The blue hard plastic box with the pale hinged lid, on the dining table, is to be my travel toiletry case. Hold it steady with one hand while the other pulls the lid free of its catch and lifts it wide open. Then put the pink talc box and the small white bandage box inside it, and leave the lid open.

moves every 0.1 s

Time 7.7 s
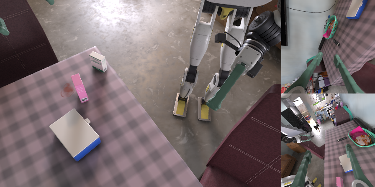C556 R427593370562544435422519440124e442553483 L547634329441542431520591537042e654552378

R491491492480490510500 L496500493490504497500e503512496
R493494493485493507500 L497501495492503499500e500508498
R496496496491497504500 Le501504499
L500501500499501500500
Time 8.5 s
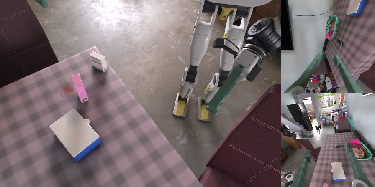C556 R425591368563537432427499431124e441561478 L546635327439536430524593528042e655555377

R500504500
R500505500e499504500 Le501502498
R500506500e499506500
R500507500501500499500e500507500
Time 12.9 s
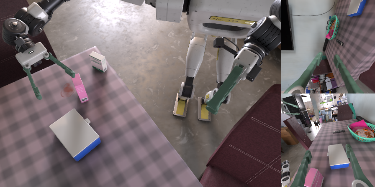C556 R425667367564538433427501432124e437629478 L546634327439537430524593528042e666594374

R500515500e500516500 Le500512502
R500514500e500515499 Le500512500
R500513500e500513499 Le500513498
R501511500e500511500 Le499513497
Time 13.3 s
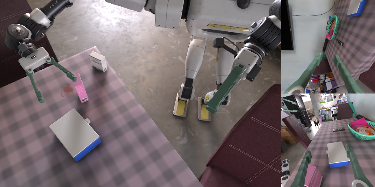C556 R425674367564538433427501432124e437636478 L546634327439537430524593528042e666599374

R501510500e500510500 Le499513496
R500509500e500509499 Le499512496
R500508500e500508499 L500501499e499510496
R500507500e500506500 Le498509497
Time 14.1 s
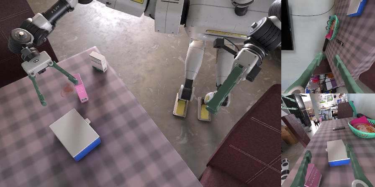C556 R425678368564537433427501431124e437641478 L546635327439536430524593528042e666606372

hold
hold
R496501495498500500500
R491502489498500499500
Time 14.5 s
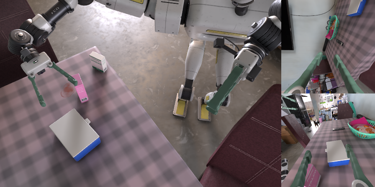C556 R424678366564536432427499431124e436642477 L546635327439536430524593528042e666606372

R488503488498500498500
R487502488498500498500
R490509491498500499500 L500500500
R494522494498501499500
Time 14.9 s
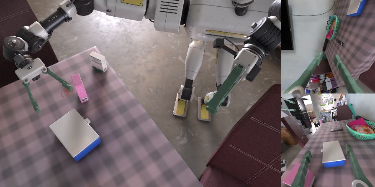C556 R419681362565533432428500431124e435651471 L546635327439536430524593528042e666606372

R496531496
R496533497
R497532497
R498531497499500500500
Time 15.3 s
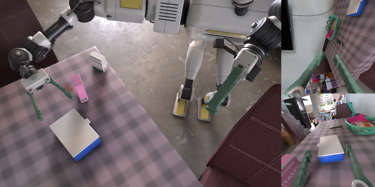C556 R418696360565532431427499431124e434658469 L546635327439537430524593528042e666606372

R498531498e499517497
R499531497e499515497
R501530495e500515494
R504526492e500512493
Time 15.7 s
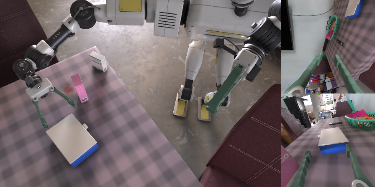C556 R418709359565531431427499431124e434666467 L546635327439536430524593528042e666606372

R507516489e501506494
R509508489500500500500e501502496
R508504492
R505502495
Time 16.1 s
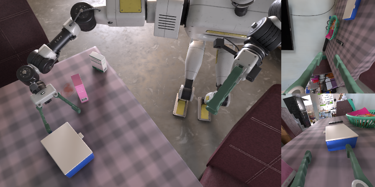C556 R421713355565531431428499431124e434668465 L546635327439536430524593528042e666606372

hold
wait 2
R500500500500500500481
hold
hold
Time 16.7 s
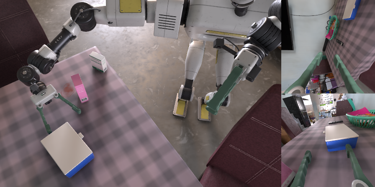C556 R422713354565531431427499431123e434668465 L546635327439536430524593528042e666606372

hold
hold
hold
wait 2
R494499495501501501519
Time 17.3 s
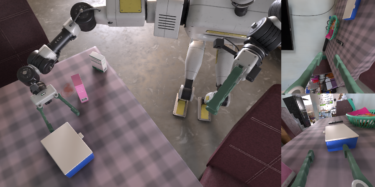C556 R422713354565531431427499431105e434668465 L546635327439536430524593528042e666606372

R487499489503501502500
R483500484505500503500
R480500481506500505500
R484499480505500504500
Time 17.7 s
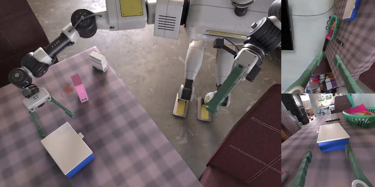C556 R414712348563538433427500432124e437668452 L546635327439537430524593528042e666606372

R494500483503501503500
R503501485
R508500487
R509501489
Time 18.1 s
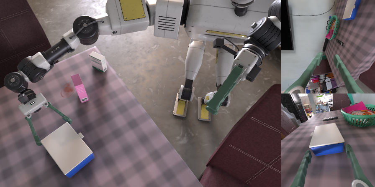C556 R415712341562542433427500432124e439669444 L546635327439536430524593528042e666606372

R507501492500500500500
R504500495
hold
hold
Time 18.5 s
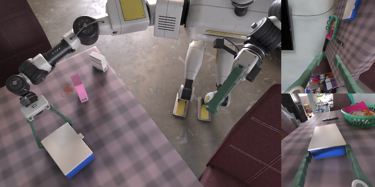C556 R417713339562542434427500432124e439668443 L546635327439536430524593528042e666606372

R500500500500500500490
R500500500500500500490
R500500500500500500490
hold
hold
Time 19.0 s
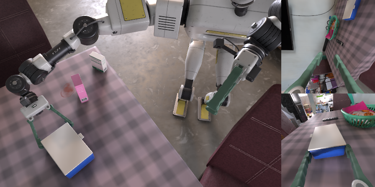C556 R417713339562542434427500432122e439668443 L546635327439536430524593528042e666606372

hold
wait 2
R502496501498500498500
R505491502495500496500
R507484504492500493500
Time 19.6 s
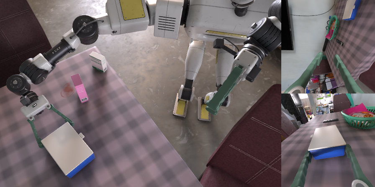C556 R418711339563538432427500432122e439669445 L546635327439537430524593528042e666606372

R510479507490500490500
R513473507487500488500
R516466507486499488500
R520460503489498493500
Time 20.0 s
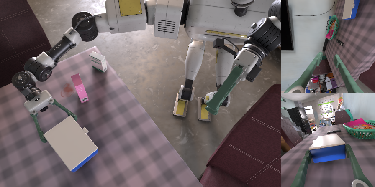C556 R423700342567516428427500432122e436673456 L546635327439536430524593528042e666606372

R525457497494498498490
R530455493497498501500
R530456493498497502500
R531459493497497502500
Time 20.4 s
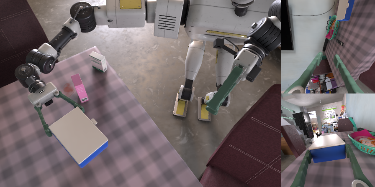C556 R435680340570511429429495430121e434665463 L546635327439536430524593528042e666606372

R535463491497497502500
R540469489497497503500
R544476488496497503500
R548483488495496503500 L500502500e498504497
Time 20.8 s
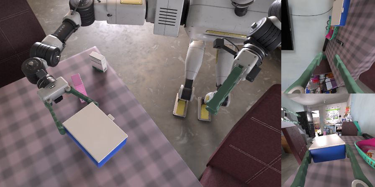C556 R450668336572511431432490427121e435658464 L546635327439536430524593528042e666606372

R552490487495495503500 L499506501500499500500e495507495
R555496485495496504500e502499490 L497513502500498500500e490512492
R555498485495496504500e502500487 L496520504499497500500e484517489
R556499486495495503500 L495527506499496501500e481515492
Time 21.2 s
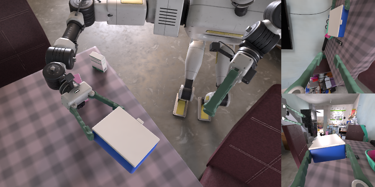C556 R476664329575511435438479424121e435657460 L545640328441536428523593528042e662612369

R556500486495495503500 L494531506499495501500
R556500486495496503500 L494533506499495500500
R556499485494496503500 L494530506499495500500
R551499487495496503500 L495525505499496500500
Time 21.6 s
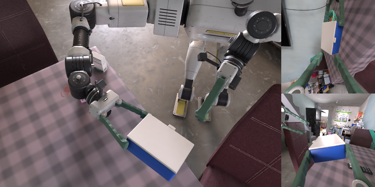C556 R502664322579510440445470422121e438655450 L542654331446535423520594528042e652616368

R538500490496497503500 L497517504500497500500e486498505
R523499494 L499510502e492494506
R509499498 L499503502500499500500e497496504
R502500500
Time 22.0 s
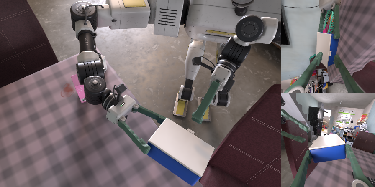C556 R513664319580511442448466422121e440653444 L541659332448534422519594528042e648615370

L500500500500500500500
hold
L497503494502501501500
L489510483505502503500
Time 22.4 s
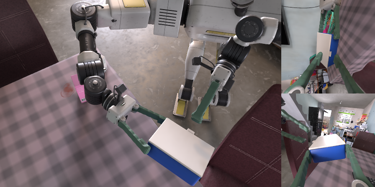C556 R513664319581511442448466422121e440653444 L541659332448534422519594529042e648616369

L486514476505502503494e505526483
L487512479504501502500e502526485
L490508486e500522489
L494504492500501501500e498516492
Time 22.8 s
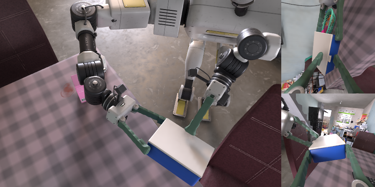C556 R513664319581510442448466422121e440653444 L535664322445538425516592535036e649626363

L497503495e500513494
hold
hold
hold
